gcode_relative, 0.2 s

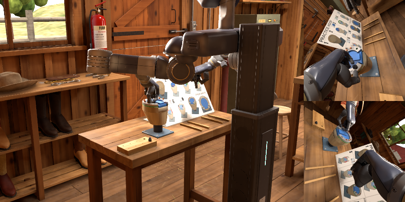R 369 -244 1018, 25 0 -97, 63 76 16, 0, tips 21 44 80, 17 48 125, 7 44 74, -10 40 66, -22 39 60. L 412 38 968, 0 0 -100, -38 93 0, 12, tips 17 -28 106, 17 -66 108, 7 -44 74, -10 -40 66, -22 -39 59. Base. Camera -748 1137 1394, 71 -66 -25, -69 -73 -1

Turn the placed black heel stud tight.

T1 G91 G1 X0.3 Y-0.3 Z-0.2
T2 G91 G1 X-0.8 Y0.4 Z0.1 A-0.1 B0.4 C13.5 S12.6
